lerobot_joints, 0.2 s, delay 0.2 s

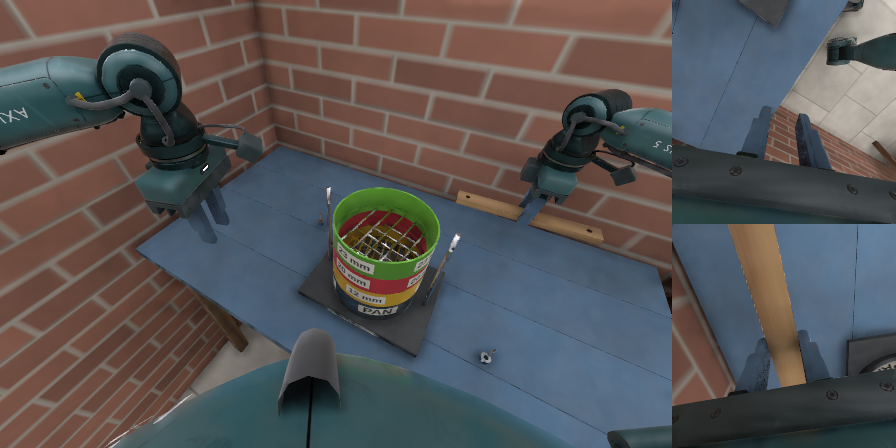R joints 84 66 -86 85 -92 89 -40, 484 -429 152, 0 0 -100, -86 52 0, 31. L joints 98 45 -86 115 -81 97 -35, 399 159 241, 0 1 -100, -96 27 0, 28. Torso joints 363. Base. Head -4 46. Camera 110 -6 532, 69 -5 -72, -7 -100 0
{"right_j1.pos": 84.3, "right_j2.pos": 66.3, "right_j3.pos": -85.5, "right_j4.pos": 84.8, "right_j5.pos": -92.3, "right_j6.pos": 88.9, "right_j7.pos": -40.5, "right_grip.pos": 28, "left_j1.pos": 98.0, "left_j2.pos": 44.7, "left_j3.pos": -85.8, "left_j4.pos": 114.6, "left_j5.pos": -80.7, "left_j6.pos": 96.8, "left_j7.pos": -34.8, "left_grip.pos": 26, "t1.pos": 363.3, "forward.pos": 0.0, "left.pos": 0.0, "turn_left.pos": 0.0, "pan.pos": -4.0, "tilt.pos": 45.9}

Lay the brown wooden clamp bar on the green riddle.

{"right_j1.pos": 91.4, "right_j2.pos": 62.7, "right_j3.pos": -83.2, "right_j4.pos": 95.7, "right_j5.pos": -88.4, "right_j6.pos": 98.2, "right_j7.pos": -25.3, "right_grip.pos": 0, "left_j1.pos": 97.9, "left_j2.pos": 44.7, "left_j3.pos": -85.8, "left_j4.pos": 114.6, "left_j5.pos": -80.7, "left_j6.pos": 96.8, "left_j7.pos": -34.8, "left_grip.pos": 26, "t1.pos": 363.4, "forward.pos": 0.0, "left.pos": 0.0, "turn_left.pos": 0.0, "pan.pos": -3.9, "tilt.pos": 45.9}
